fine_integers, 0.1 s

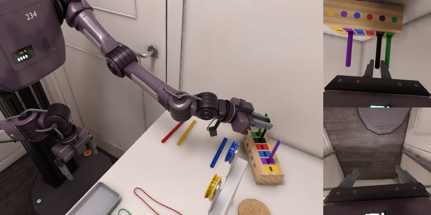R 330 -98 -9, 15 0 -99, 0 100 0, 110. L 837 235 147, 82 47 -34, -50 87 0, 18. Camera 812 -366 663, -38 65 -66, 87 50 -1
33039,-9827,-889,16,29870,16,11000,83748,23518,14654,-4957,18707,3513,1844

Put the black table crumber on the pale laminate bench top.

33061,-9827,-912,16,29871,16,11000,83717,23567,14603,-4965,18710,3520,44
